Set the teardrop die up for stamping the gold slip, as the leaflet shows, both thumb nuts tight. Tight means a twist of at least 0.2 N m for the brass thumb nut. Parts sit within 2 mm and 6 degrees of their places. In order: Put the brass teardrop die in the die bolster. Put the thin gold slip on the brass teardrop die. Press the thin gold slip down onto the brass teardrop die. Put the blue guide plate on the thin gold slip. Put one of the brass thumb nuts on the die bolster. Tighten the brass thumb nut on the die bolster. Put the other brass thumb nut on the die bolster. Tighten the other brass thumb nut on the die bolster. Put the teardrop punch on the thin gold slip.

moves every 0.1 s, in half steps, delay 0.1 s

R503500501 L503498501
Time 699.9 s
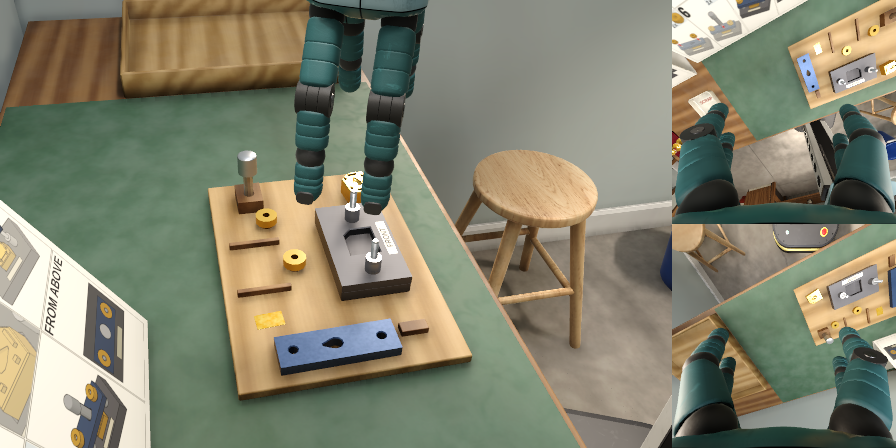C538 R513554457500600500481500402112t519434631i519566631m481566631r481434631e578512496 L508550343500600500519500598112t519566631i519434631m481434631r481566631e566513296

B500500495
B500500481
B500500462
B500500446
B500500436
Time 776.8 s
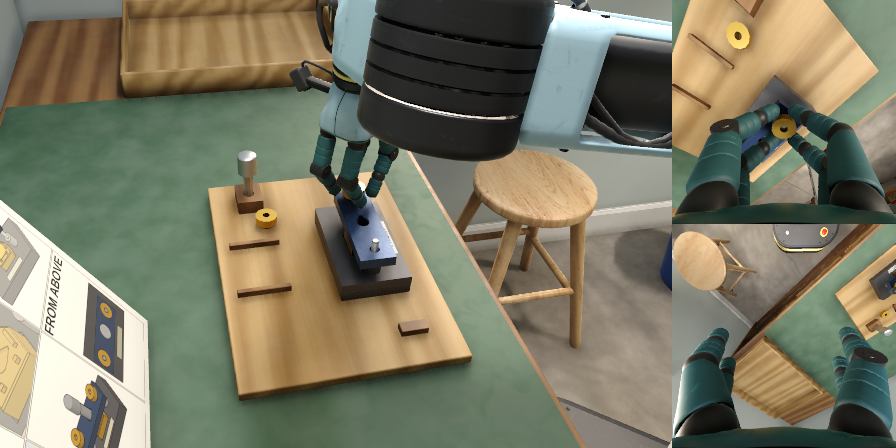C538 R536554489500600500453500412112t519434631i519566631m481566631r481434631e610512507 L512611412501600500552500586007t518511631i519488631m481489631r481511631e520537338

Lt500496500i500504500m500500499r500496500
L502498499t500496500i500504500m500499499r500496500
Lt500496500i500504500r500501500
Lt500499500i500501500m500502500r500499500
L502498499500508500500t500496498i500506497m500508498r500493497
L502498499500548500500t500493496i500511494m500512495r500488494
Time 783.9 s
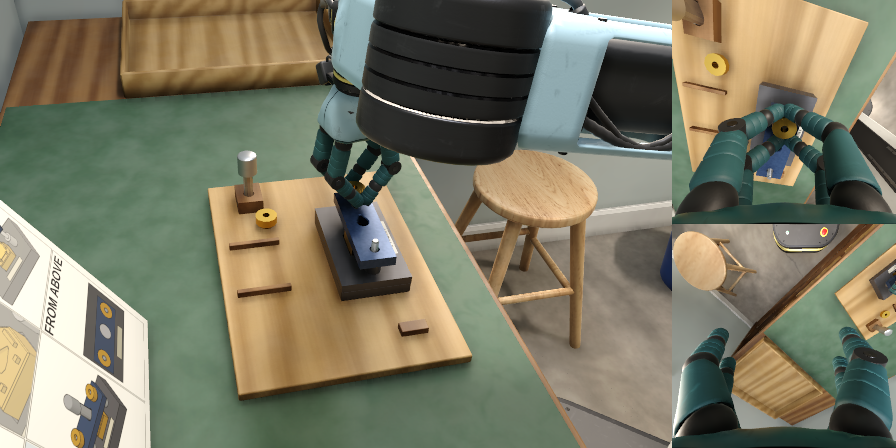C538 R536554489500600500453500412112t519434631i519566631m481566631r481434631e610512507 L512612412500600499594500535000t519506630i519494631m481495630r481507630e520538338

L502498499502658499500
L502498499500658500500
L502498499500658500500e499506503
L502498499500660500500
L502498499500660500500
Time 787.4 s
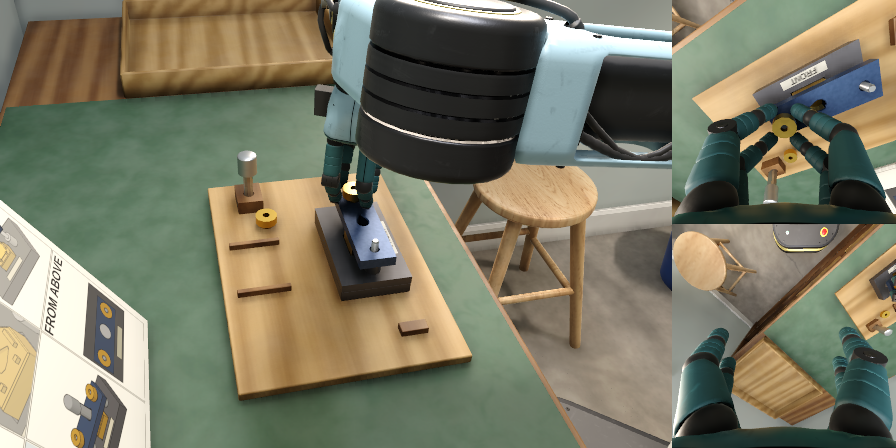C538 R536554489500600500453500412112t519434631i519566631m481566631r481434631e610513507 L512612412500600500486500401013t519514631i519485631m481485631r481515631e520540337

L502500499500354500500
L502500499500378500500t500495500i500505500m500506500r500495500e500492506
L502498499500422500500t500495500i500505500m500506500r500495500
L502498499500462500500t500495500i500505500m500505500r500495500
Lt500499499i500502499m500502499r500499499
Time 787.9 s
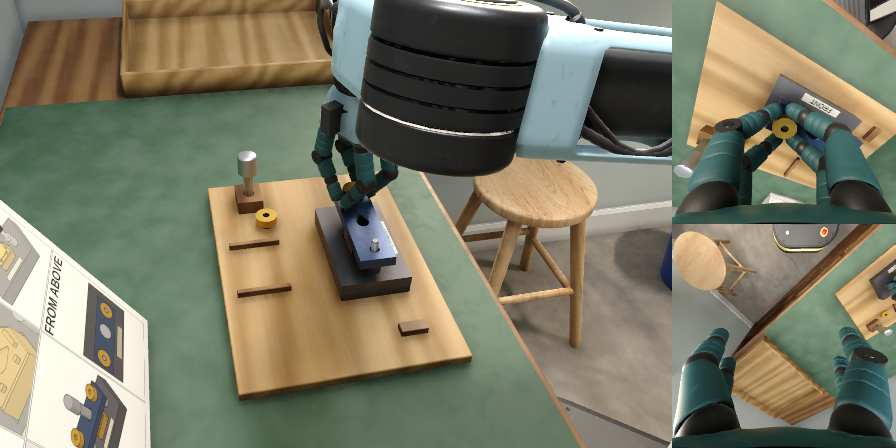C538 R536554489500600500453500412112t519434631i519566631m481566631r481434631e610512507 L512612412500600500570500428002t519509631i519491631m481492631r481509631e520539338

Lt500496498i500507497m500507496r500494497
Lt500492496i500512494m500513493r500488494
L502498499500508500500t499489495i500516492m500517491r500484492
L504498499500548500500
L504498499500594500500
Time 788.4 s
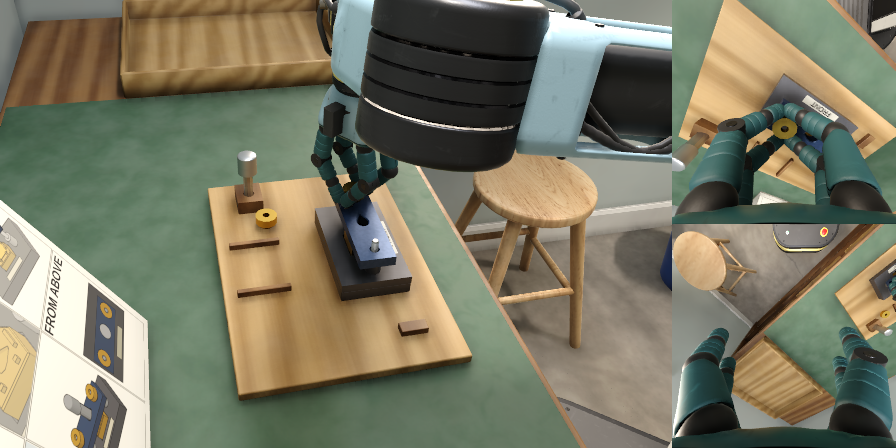C538 R536554489500600500453500412112t519434631i519566631m481566631r481434631e610512507 L512612412500600500573499432000t519506630i519494630m481494630r481506630e520539338

L502498499500632500500
L502498499500648500500e499504498
L502498499502654499500
L501498497502656499500
L501498497500656500500e499504498
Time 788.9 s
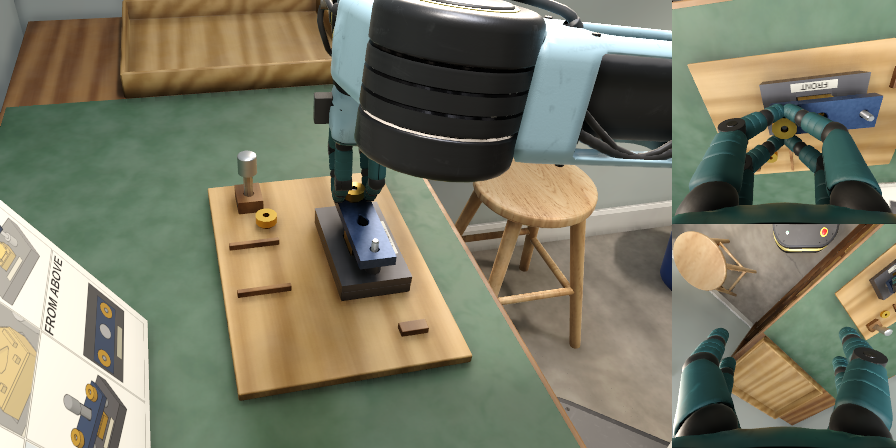C538 R536554489500600500453500412112t519434631i519566631m481566631r481434631e610512507 L512612412500600500501500400000t519506630i519494630m481495630r481506630e520540337

L501498497500656500500
L502496499500656500500
L502498499500656500500e499502503
L502498499500656500500
L502498499500654500500
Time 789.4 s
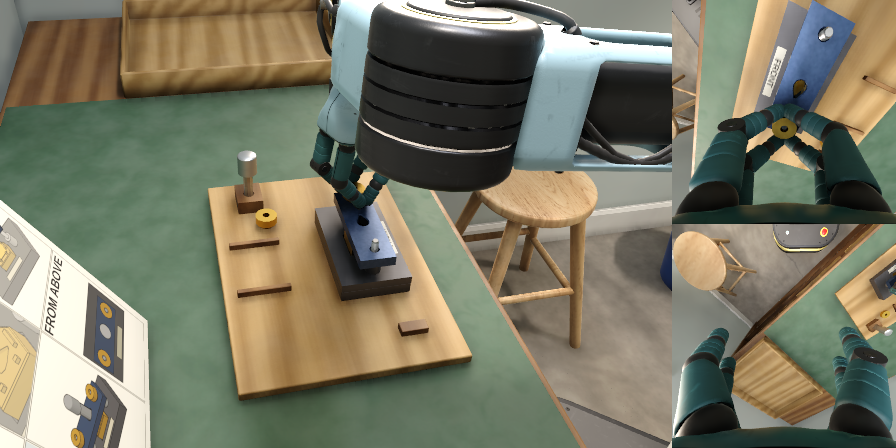C538 R536554489500600500453500412112t519434631i519566631m481566631r481434631e610512507 L512612412501600500412501452000t519506630i519494630m481495630r481506630e520541337

L502496499500654500500e500498500
L501496497502656499500r500486493
L502496499502656499500t500498498i500507496m500507496r500493496
L502496499502640499500t500510500i500493499m500492499r500507499
L500496500501562502500t500517501i500483501m500482501r500517501e499496504
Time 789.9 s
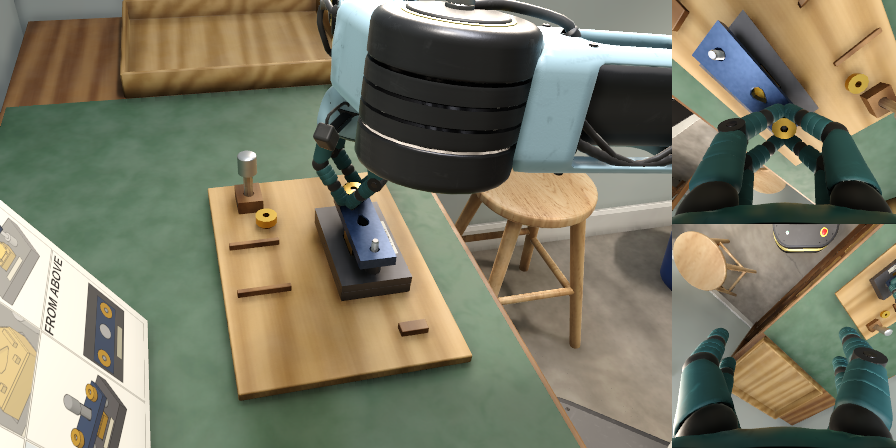C538 R536554489500600500453500412112t519434631i519566631m481566631r481434631e610513507 L512612412501600500416501555000t519506630i519494630m481494630r481507630e520542337

L500496500501470502500t500517501i500481501m500481501r500518501
L502498499501396502500
L504500499500362500500i500494500m500494500r500506500
L502498499500352500500r500501500e499498504
L502498499500350500500
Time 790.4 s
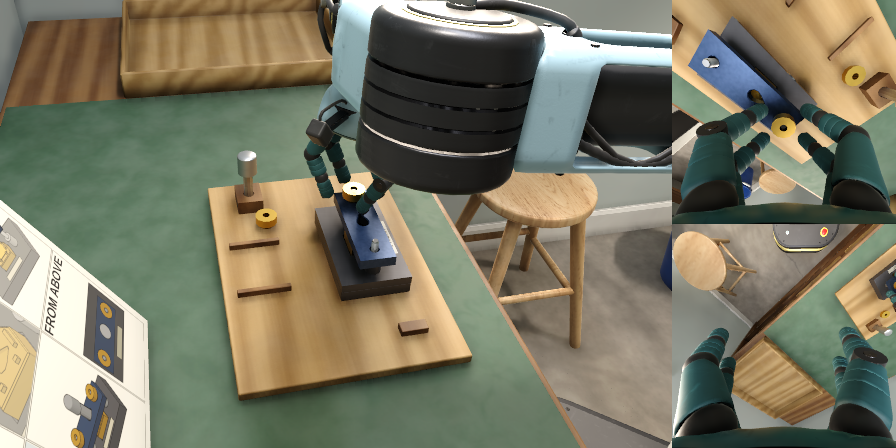C538 R536554489500600500453500412112t519434631i519566631m481566631r481434631e610512507 L512611412500600500411500545034t519525631i519475631m481476631r481525631e520542337

L497498505500350500500e499492509
L494498508500350500500
L488498508500350500500
L484496508500348500500e498492513
L481498500500348500500
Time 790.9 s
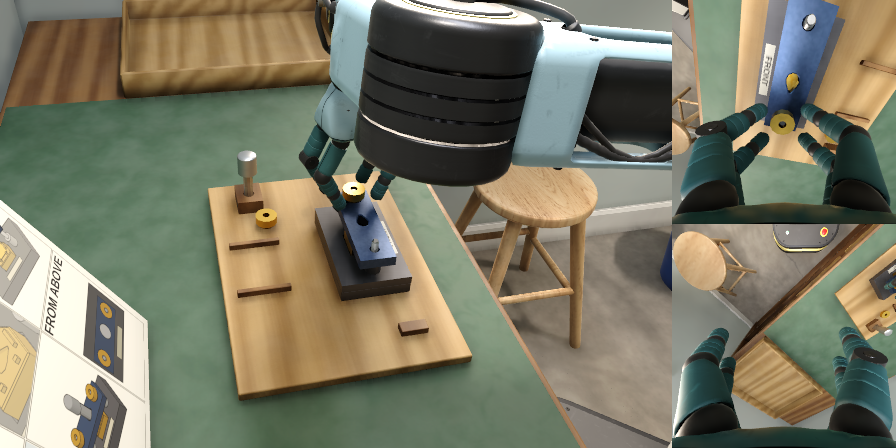C538 R536554489500600500453500412112t519434631i519566631m481566631r481434631e610512507 L511611413500600500416500446034t519525631i519475631m481475631r481524631e520541338

L480498492500348500500
L487498485500350500500
L494498481500358500500e504496486
L499498484500396500500
hold
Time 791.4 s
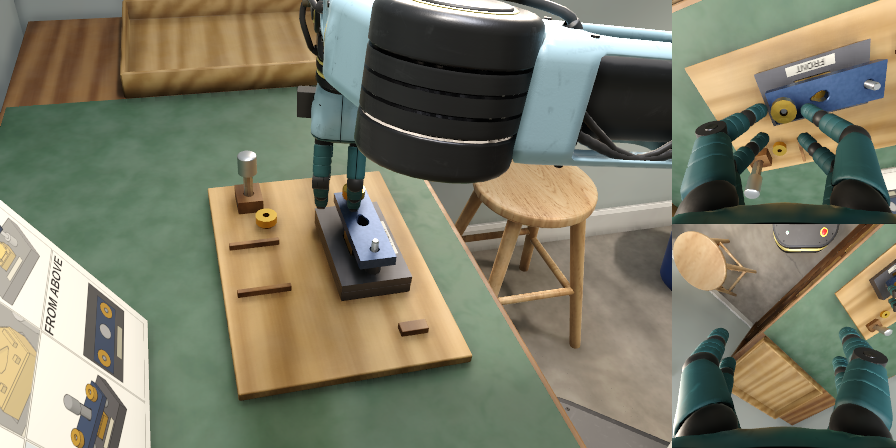C538 R536554489500600500453500412112t519434631i519566631m481566631r481434631e610512507 L507611411500600500505500400034t519525631i519475631m481475631r481524631e520540337

hold
L502498499500494500500
hold
hold
hold
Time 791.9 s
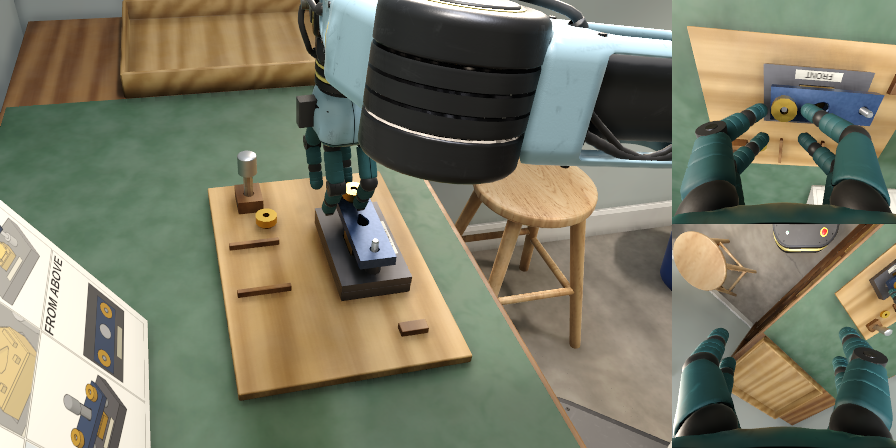C538 R536554489500600500453500412112t519434631i519566631m481566631r481434631e610512507 L507611410500600500530500405034t519525631i519475631m481475631r481524631e520539336

hold
L501498497t500495500i500505500m500505500r500495500
hold
Lt500495500i500505500m500505500r500495500
Lt500495500i500505500m500505500r500495500
Lt500495500i500501500m500505500r500495500
Lt500501500m500505500r500495500
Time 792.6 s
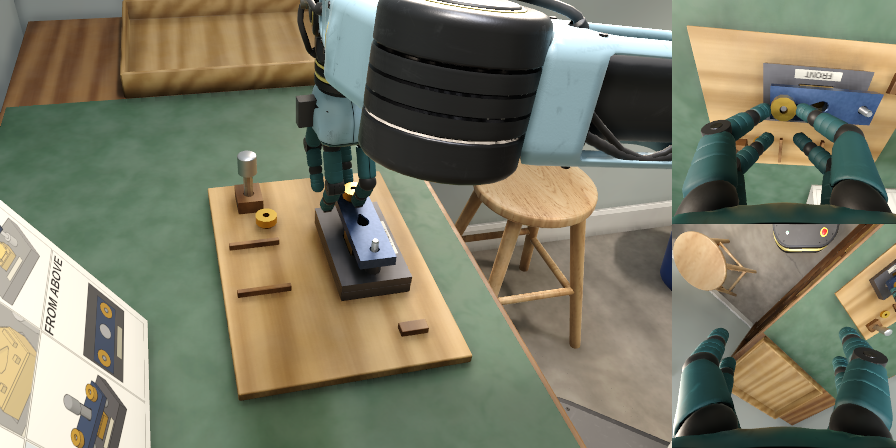C538 R536554489500600500453500412112t519434631i519566631m481566631r481434631e610512507 L507611410500600500530500405024t519519631i519480632m481482631r481518631e520539336

Lm500505500r500495500
Lm500505500r500495500
Lm500505500r500495500
Lm500505500r500495500
Lm500505500r500495500
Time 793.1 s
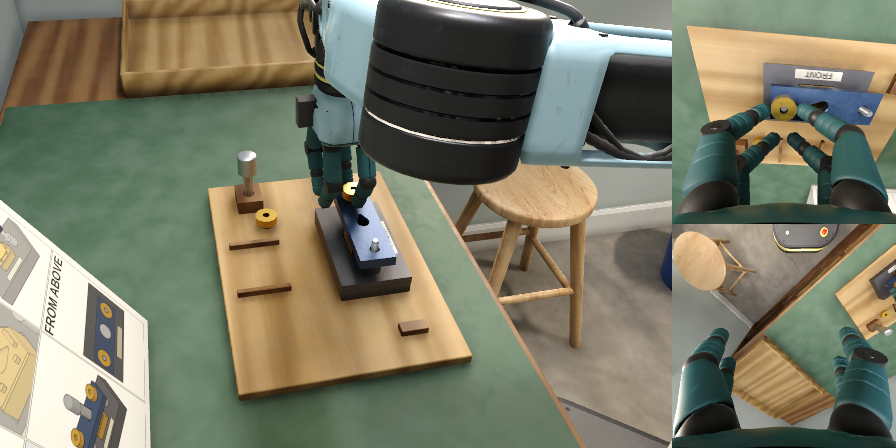C538 R536554489500600500453500412112t519434631i519566631m481566631r481434631e610512507 L507611410500600500530500405025t519520631i519479631m481489631r481511631e520539336

Lm500505500r500495500
Lm500505500r500496500
Lt500491497i500515495m500512494r500488494
Lt500482493i500528488m500524485r500476485
Lt500477489i500536480m500531476r500468476
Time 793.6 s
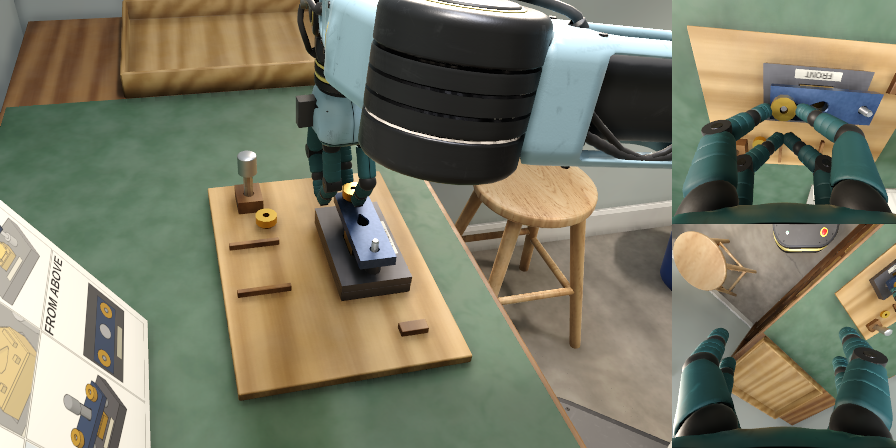C538 R536554489500600500453500412112t519434631i519566631m481566631r481434631e610512507 L507611410500600500530500405022t519518630i519481631m481494631r481506631e520539336

L504498499m500530477
Lt500478490i500535480m500530478
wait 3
L502498499500502500500
L503498501500514500500
L501498504500528500500
L502498506500542500500
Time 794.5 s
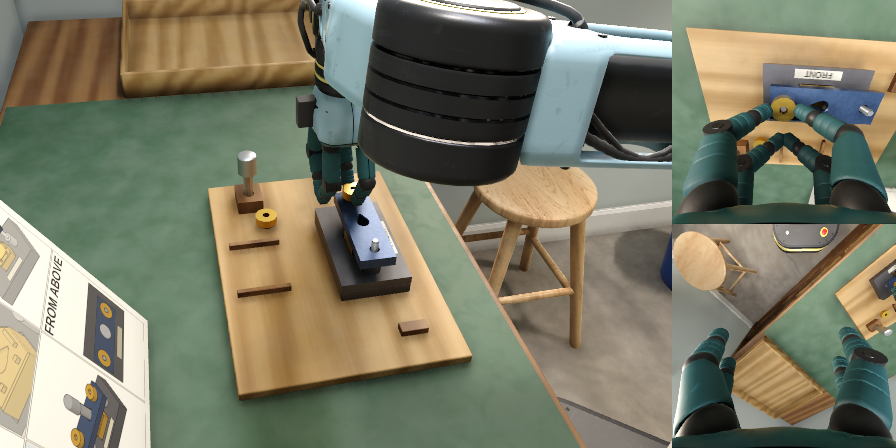C538 R536554489500600500453500412112t519434631i519566631m481566631r481434631e610512507 L507611410500600500527500404020t519517630i519482631m481495630r481505630e520540336

L501498508500546500500
L503498508500548500500
L503498508500548500500
L503498508500550500500e497496511
L503498508500550500500
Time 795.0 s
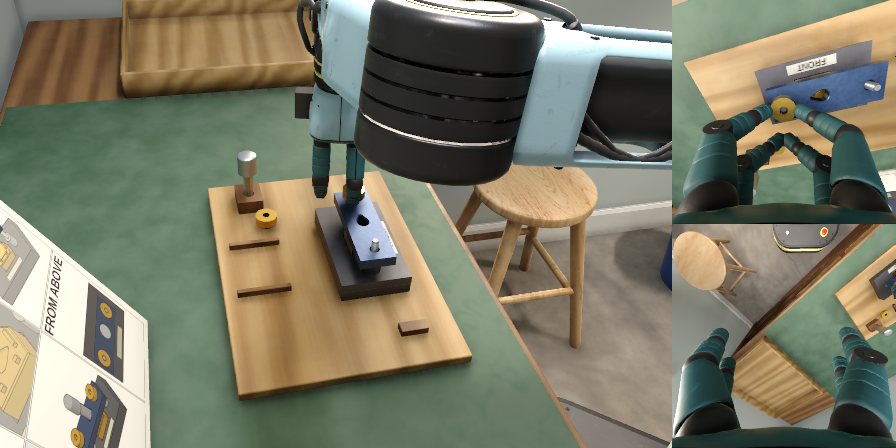C538 R536554489500600500453500412112t519434631i519566631m481566631r481434631e610512507 L507611412500600500495500400020t519517630i519482631m481495630r481505630e520540337

L504498507500550500500
L504498507500548500500
L504498505500548500500
L506498504500548500500
L506498504500548500500
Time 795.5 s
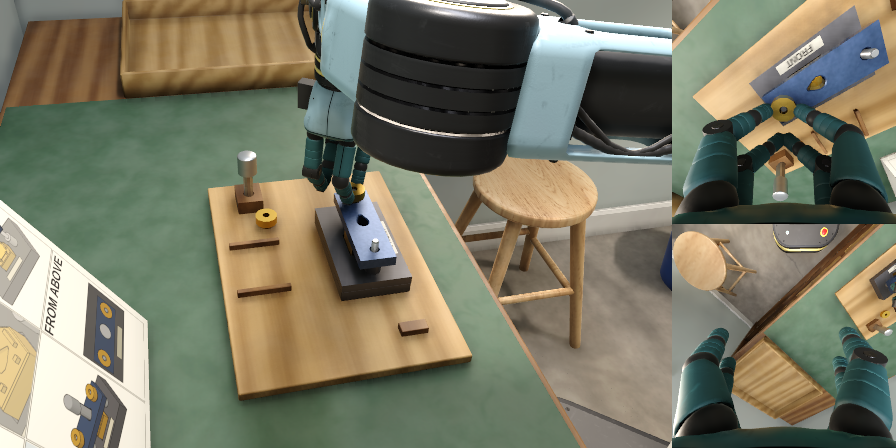C538 R536554489500600500453500412112t519434631i519566631m481566631r481434631e610512507 L507611413501600500462500408020t519517630i519482631m481495630r481505630e519540339

L506498504500548500500
L506498504500550500500
L508498504500550500500
L508498504500550500500e499498509
L508498504500548500500
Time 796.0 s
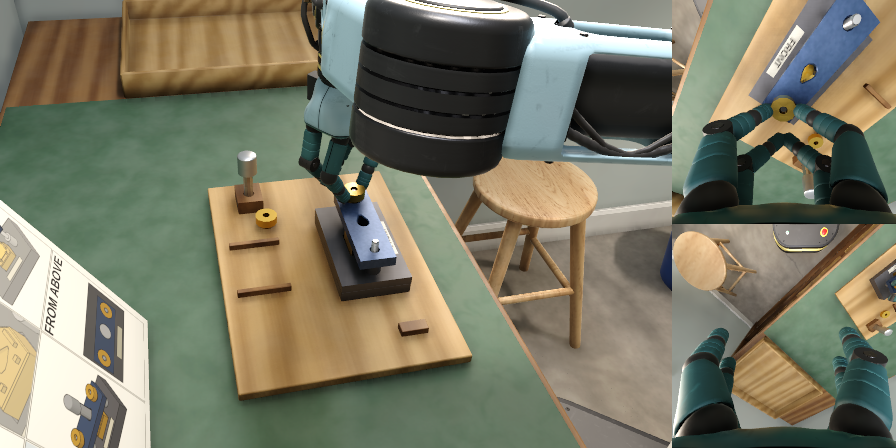C538 R536554489500600500453500412112t519434631i519566631m481566631r481434631e610512507 L508611415501600500433501426020t519517630i519482631m481495630r481505630e519541340

L508498504500548500500
L507496502500548500500
L509496501501550502500
L509498501501550502500i500536479
L509498501498550501500
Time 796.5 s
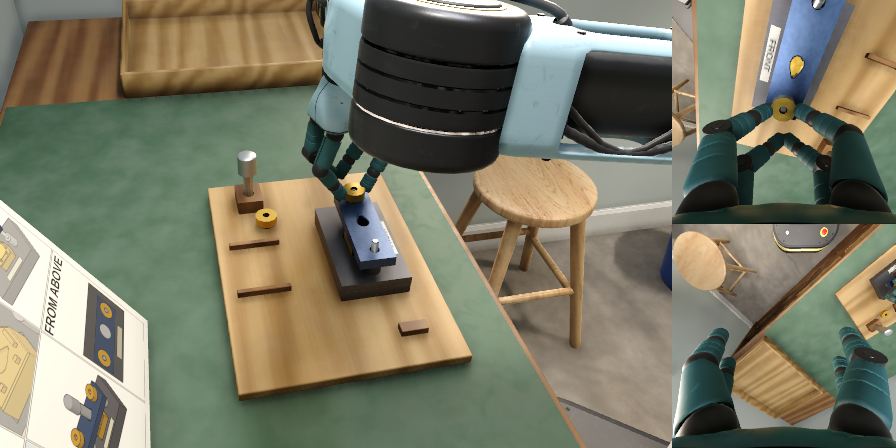C538 R536554489500600500453500412112t519434631i519566631m481566631r481434631e610512507 L509611416501600500412501452020t519517630i519482631m481495630r481505630e519541341

L508498499498546501500e499496504
L506496500500538500500
L504496499500528500500
L504498499500522500500
L503498497500518500500
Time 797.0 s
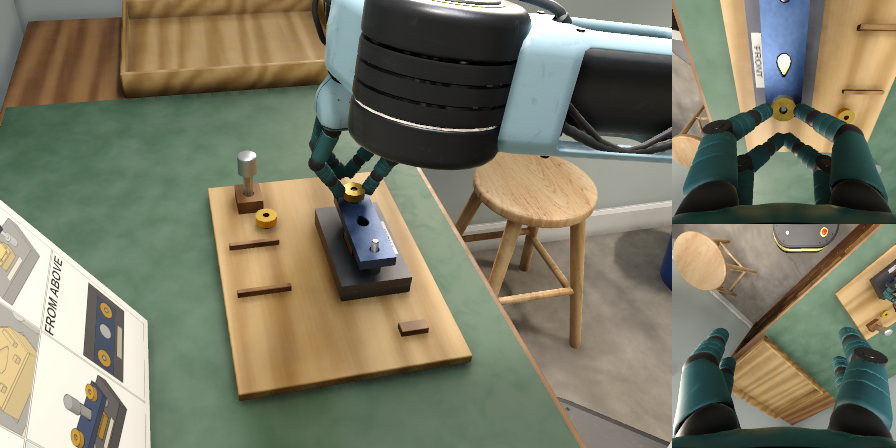C538 R536554489500600500453500412112t519434631i519566631m481566631r481434631e610512507 L511611416501600500402501478020t519517630i519481631m481495630r481505630e519541342

L501498497500500500500
hold
L499498498
hold
hold
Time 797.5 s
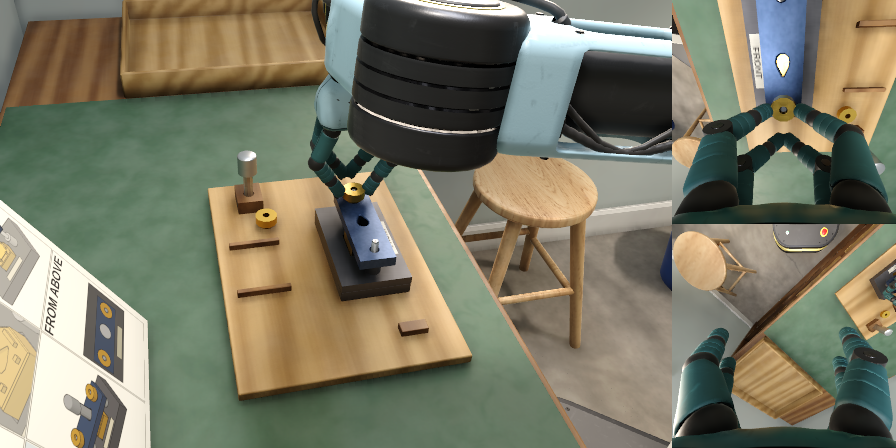C538 R536554489500600500453500412112t519434631i519566631m481566631r481434631e610512507 L511611417501600500402501479020t519517630i519482631m481495630r481505630e519541342

L504498499500510500500
L504498499500520500500
L506498500500530500500
L506498500500532500500
L506498498501524502500
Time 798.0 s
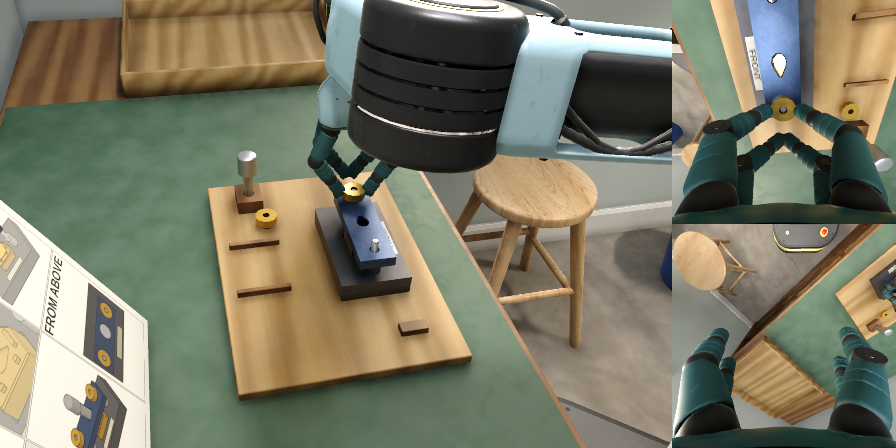C538 R536554489500600500453500412112t519434631i519566631m481566631r481434631e610512507 L511611417501600500401501489020t520517630i519482631m481495630r481505630e519541342

hold
hold
hold
L504498499500514500500
L506498498500524500500
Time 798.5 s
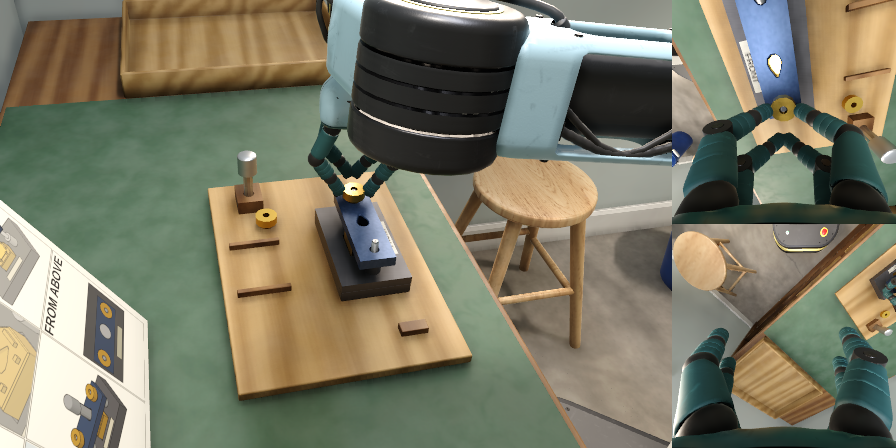C538 R536554489500600500453500412112t519434631i519566631m481566631r481434631e610512507 L512611417501600500400501497020t520517630i519482631m481495630r481505630e519542341

L506498498500524500500
hold
hold
Lt499479491i501536478
Li501536478
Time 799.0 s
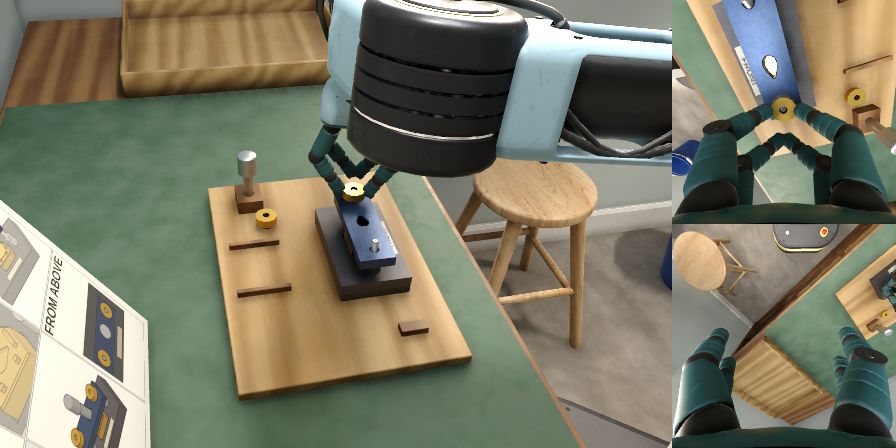C538 R536554489500600500453500412112t519434631i519566631m481566631r481434631e610512507 L512611417501600500400501508020t520517630i519482631m481495630r481505630e519542341

Li501536478
L502498499500508500500i501536479
L504498499500520500500i501536479
L504498499500524500500i502536479
Li502536479
Li502536479
Li502536478
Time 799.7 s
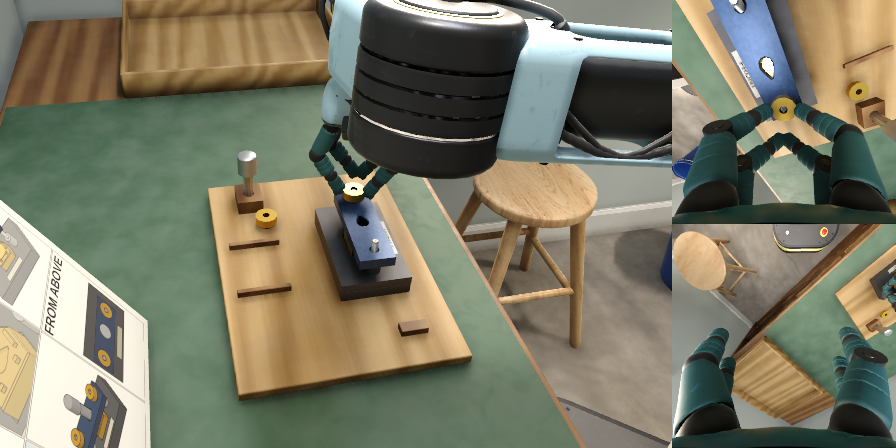C538 R536554489500600500453500412112t519434631i519566631m481566631r481434631e610512507 L513611417501600500402501517020t520517630i519482631m481495630r481505630e519542341

Li502536478
Li502536478
L501498497500504500500i502536478
L504498499500514500500i502536478e500492506
L506498498500524500500i502536478
L506498498498524501500i502536478
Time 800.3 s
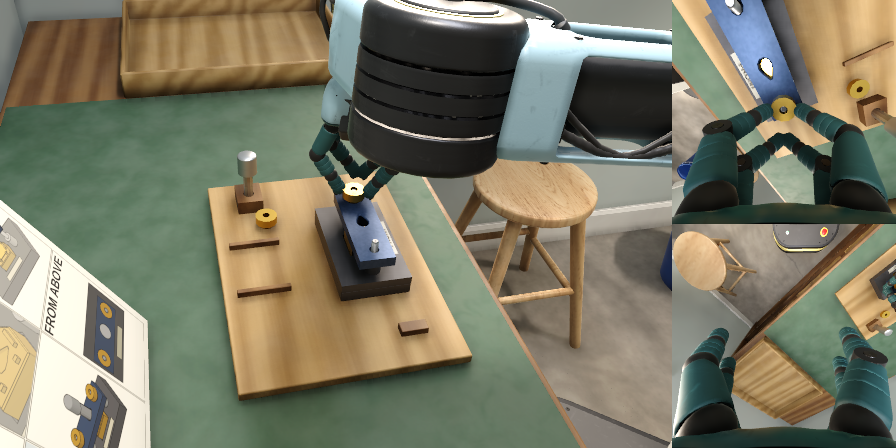C538 R536554489500600500453500412112t519434631i519566631m481566631r481434631e610512507 L513611417501600500402501521020t520517630i519482631m481495630r481505630e519542341

Li502536478
Li502536478
Lt499479491i502536478
Li502536478
Li502536479
L501500497500500500500i502536479
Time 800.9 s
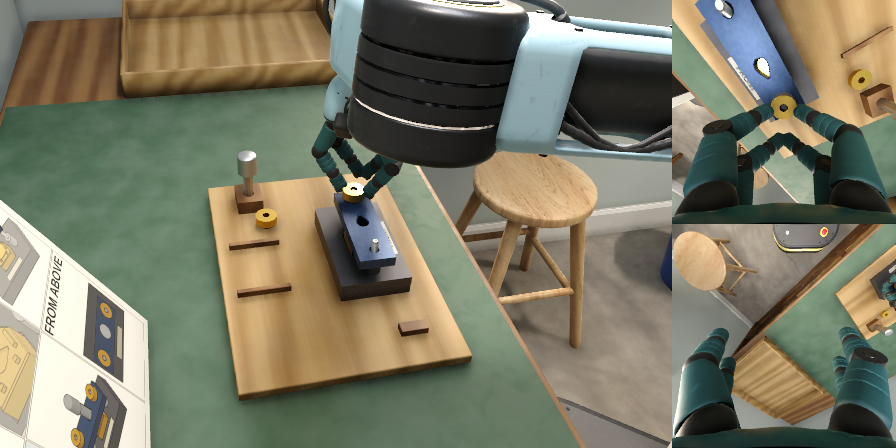C538 R536554489500600500453500412112t519434631i519566631m481566631r481434631e610512507 L513611417501600499404501530019t519517630i519482631m481495630r481505630e519541342

Li502536479
Li502535479
Li502535479
Lt500487495i501523489m500520488r500480488
Lt500498500i500504499m500504499r500496499
Lt500502500i500498500m500498500r500502500
Lt500504500i500497500m500495500r500505500
Lt500508500i500493500m500488500r500512500
Lt500509500i500492500m500484500r500516500
L502498499t500504500i500495500r500514500
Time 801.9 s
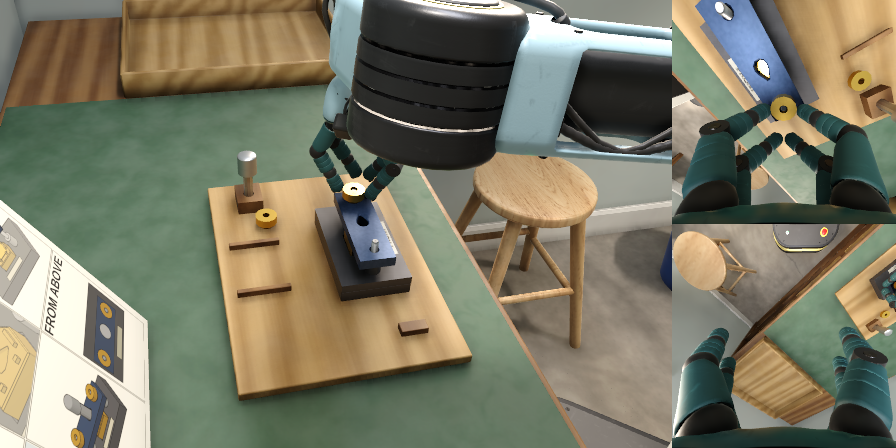C538 R536554489500600500453500412112t519434631i519566631m481566631r481434631e610512507 L513611417501600499404501529028t519522630i519478631m481489631r481511631e519541342

Lt500498501i500501500m500492500
Lr500503500
Lr500501500
hold
hold
L495498497501464502500
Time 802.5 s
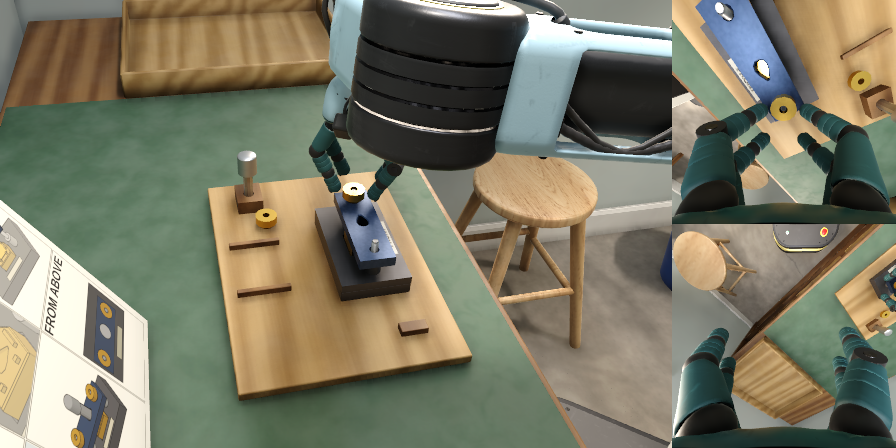C538 R536554489500600500453500412112t519434631i519566631m481566631r481434631e610512507 L513611417501600499404501529032t519524631i519476631m481476631r481524631e519541342

L489496497501428502500
L484496495501398502500
L485496494501394502500e501494497
L490498495501422502500
L495498497500456500500
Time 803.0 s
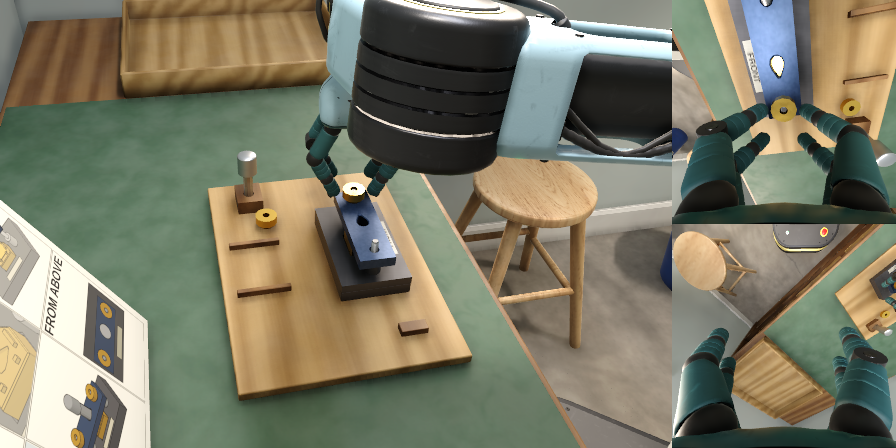C538 R536554489500600500453500412112t519434631i519566631m481566631r481434631e610512507 L511611416500600500401500485032t519524631i519476631m481476631r481524631e519541341

L499498498500482500500
hold
hold
hold
L499498496500484500500
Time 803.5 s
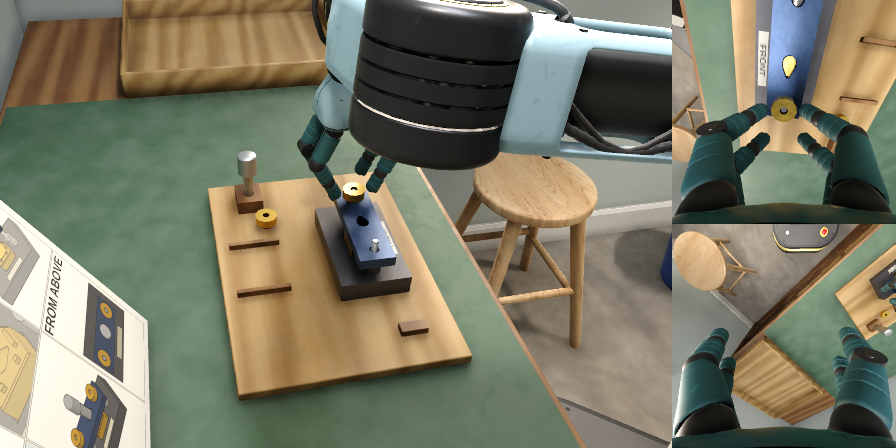C538 R536554489500600500453500412112t519434631i519566631m481566631r481434631e610513507 L510611416500600500406500466032t519524631i519476631m481476631r481524631e519540341

L496498495500472500500t500494500i500505500m500505500r500495500
L496498495500472500500
L499500496500482500500t500494500i500505500
Lt500494500i500500499m500504500r500495500
L502500499t500499499i500500499m500504500
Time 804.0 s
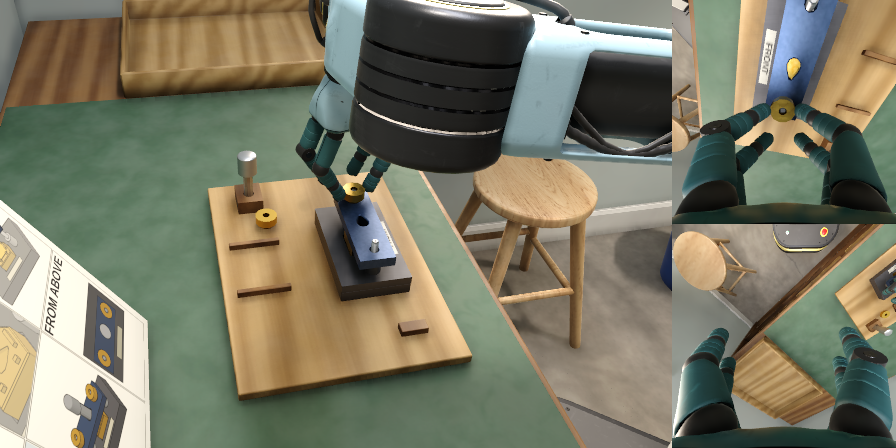C538 R536554489500600500453500412112t519434631i519566631m481566631r481434631e610513507 L509611415500600500412500453024t519518632i519479631m481481631r481519631e519541341

Lt500500499m500504500r500495500
Li500500501m500504500r500495500
Li500499500m500504500r500495500
Lm500504500r500495500
Lm500504500r500495500
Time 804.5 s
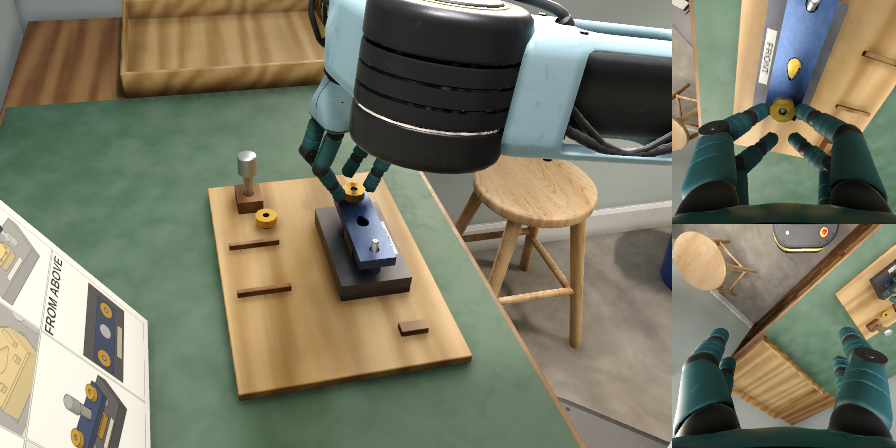C538 R536554489500600500453500412112t519434631i519566631m481566631r481434631e610513507 L509611415500600500412500453025t519519631i519477631m481486631r481512631e519541341

Lm500504500r500495500
Lm500504500r500495500
Lm500504500r500495500
Lm500504500r500497500
Lm500505500
Lt500491497i500513496m500512494r500487493
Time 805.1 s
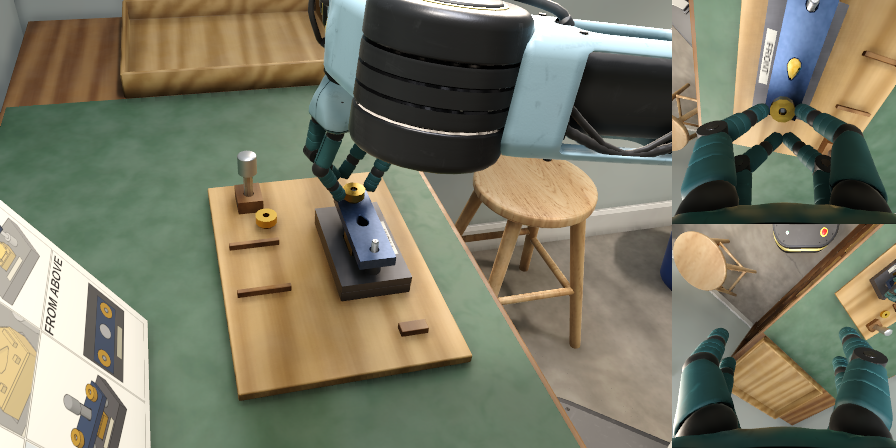C538 R536554489500600500453500412112t519434631i519566631m481566631r481434631e610513507 L509611415500600500412500453026t519519631i519477631m481492631r481506631e519541341

Lt500482493i500526490m500524485r500475484
Lt500477488i500534482m500532476r500467475
Li500533483m500531477r500468476
Lt500478489i500533483r500468476
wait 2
L504496501500512500500
L507496502500524500500
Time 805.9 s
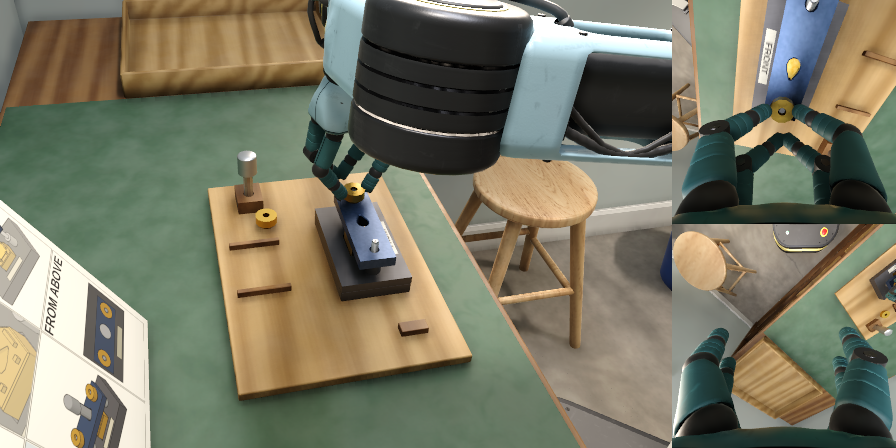C538 R536554489500600500453500412112t519434631i519566631m481566631r481434631e610513507 L509611415500600500412500453020t518516630i519480630m481495630r481504630e519541341

L507498502500532500500
L509498501498534501500
L507498502498526501500
hold
hold
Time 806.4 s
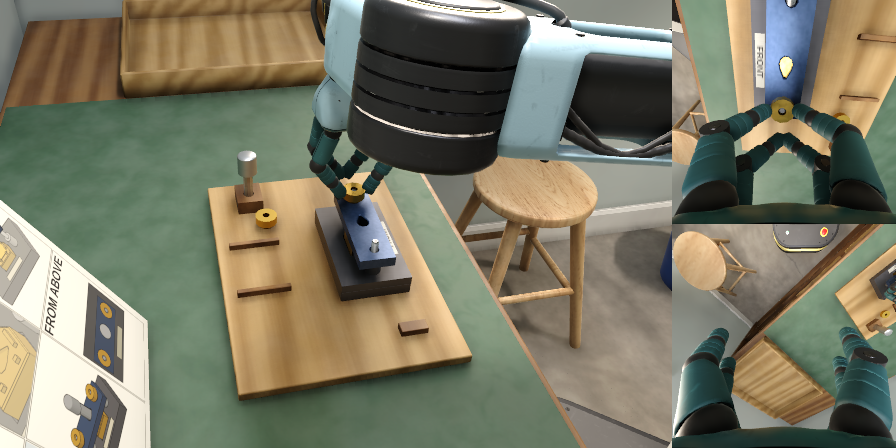C538 R536554489500600500453500412112t519434631i519566631m481566631r481434631e610513507 L510611416500600500404500471020t519516630i519480630m481495630r481504630e519541341

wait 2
Lt499489496i500518493m500517491r500482490
Lt499500500i500499500m500499500r500499500
Lt500502500i500498500m500498500r500502500
Lt500503500i500496500m500497500r500504500
L502498499t500508500i500492500m500487500r500514500
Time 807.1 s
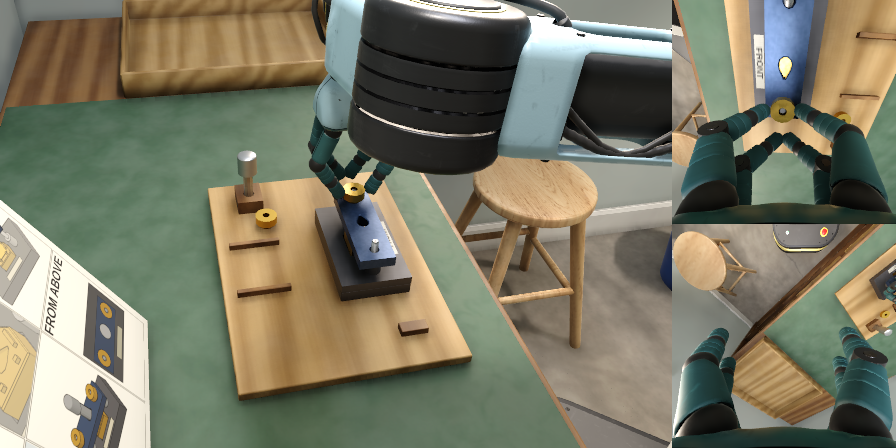C538 R536554489500600500453500412112t519434631i519566631m481566631r481434631e610513507 L510611416500600500404500472025t519519630i519478630m481492631r481506631e519541341

Lt500509500m500485500r500517500
Lt499505500i500497500
Lt499499501i500503501
Lm500497500
hold
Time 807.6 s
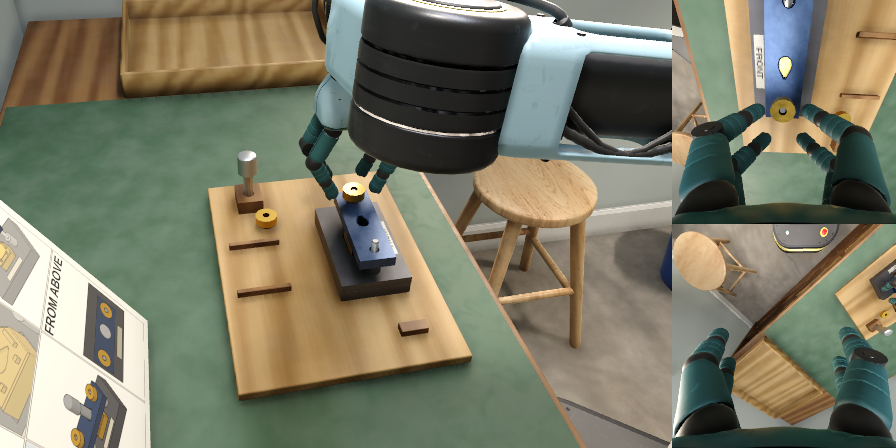C538 R536554489500600500453500412112t519434631i519566631m481566631r481434631e610513507 L510611416500600499404500472036t519525631i519473631m481477631r481523631e519541341

Li500502500
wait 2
L500480500500496500500
L497464499500488500500t500501500m500499500r500501500
L493462498501464502500e503480497
L489474497500440500500e502486499
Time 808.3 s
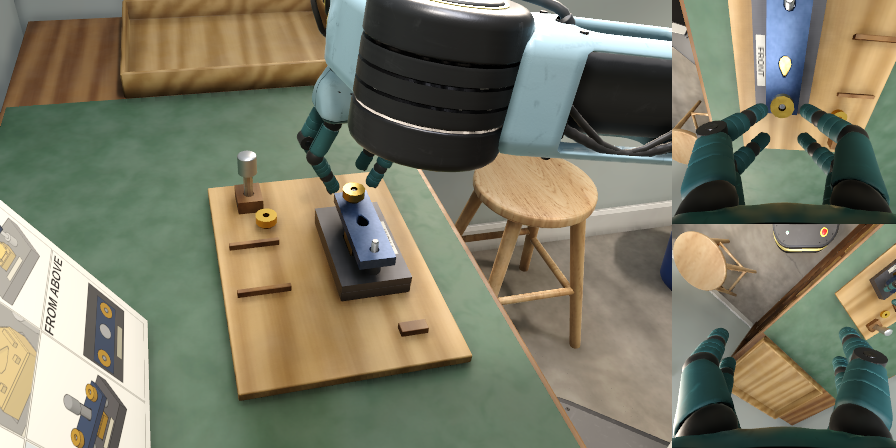C538 R536554489500600500453500412112t519434631i519566631m481566631r481434631e610513507 L510607416500600500405500469033t518524631i519476631m481476631r481524631e519540341

L482486497500412500500e501488504
L478492497500392500500e501494502
L473494496500380500500e501494502
L473494494501374502500e501494502
L473496494500372500500e499498504
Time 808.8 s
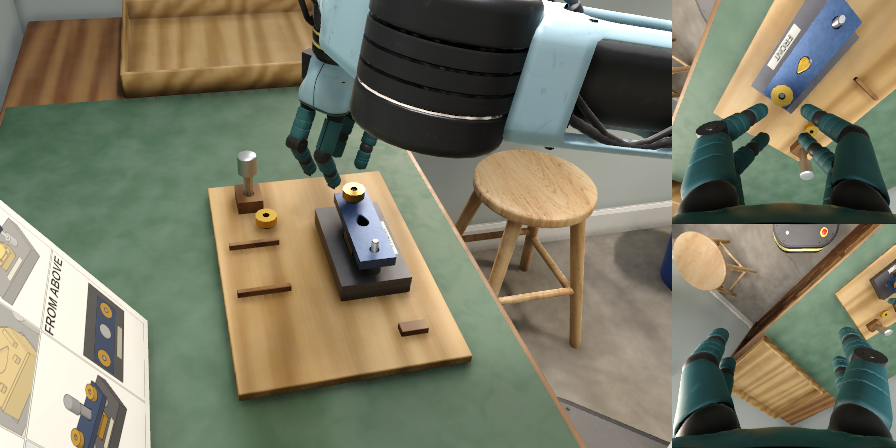C538 R536554489500600500453500412112t519434631i519566631m481566631r481434631e610513507 L506605415500600500443500418033t518525631i519476631m481475631r481525631e519538341

L473498494500372500500e499498504
L473498496500372500500e499496509
L473500496500372500500e499492511
L473500496501372502500e499496509
L473502496501372502500e499498509
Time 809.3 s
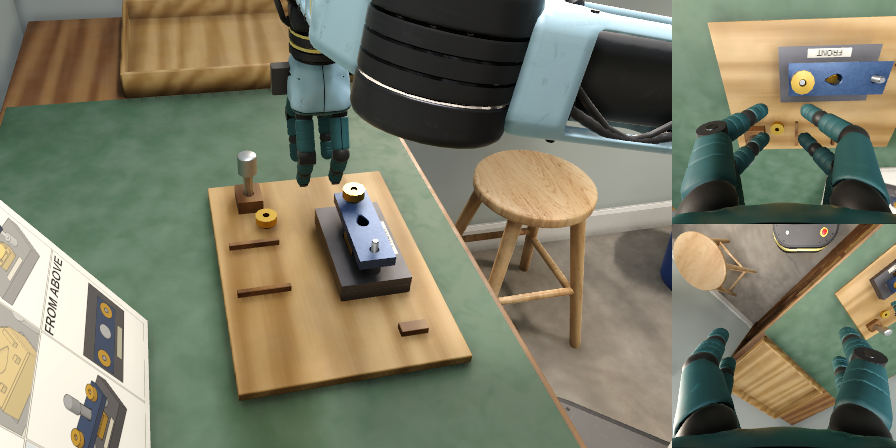C538 R536554489500600500453500412112t519434631i519566631m481566631r481434631e610512507 L500605414501600500529500404033t518525631i519476631m481475631r481525631e519537341

L473504496501372502500e499500509
L473506496500374500500e499500509
L475510496500374500500e497502511
L477512495500372500500e497502511
L480518496498372501500e498500513
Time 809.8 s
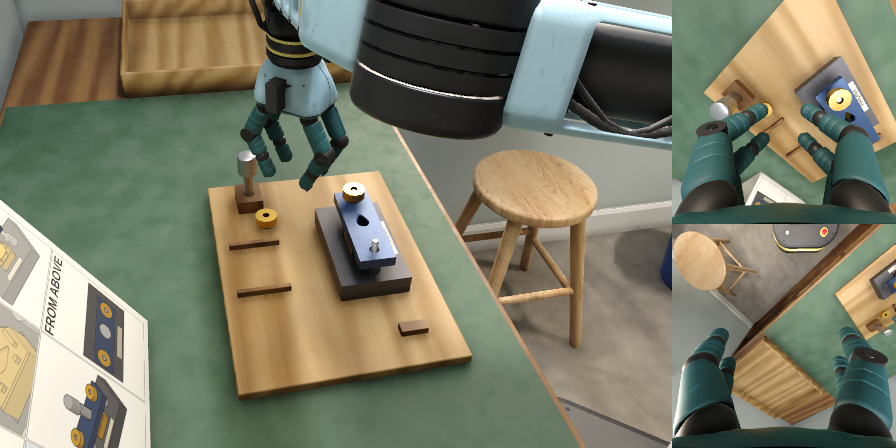C538 R536554489500600500453500412112t519434631i519566631m481566631r481434631e610513507 L494606414501600500592499462033t518525631i519476631m481475631r481525631e519536343

L482520497501372502500
L487522498501372502500
L491524499501372502500
L493526498500372500500e497504511
L496526499500376500500e498500513
